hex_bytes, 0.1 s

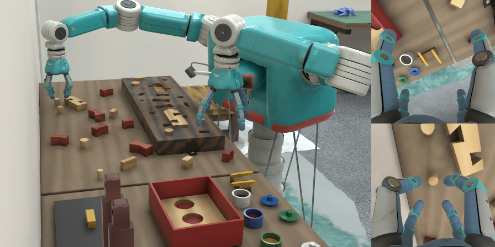R -423 523 1624, 0 100 1, 87 0 -49, 47, tips 0 -31 123, 30 0 123, 0 30 123, -30 0 123. L 106 416 1142, 0 100 0, -53 0 85, 126, tips 0 73 123, 73 0 123, 0 -73 123, -73 0 123. Base. Camera 599, 1 36 93, 100 -3 0

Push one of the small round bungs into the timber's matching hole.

7F97FF871800800800B0E80080C80D7F280080180080080080D800801800800800800800800000800800800800800800800800800800800800800800800
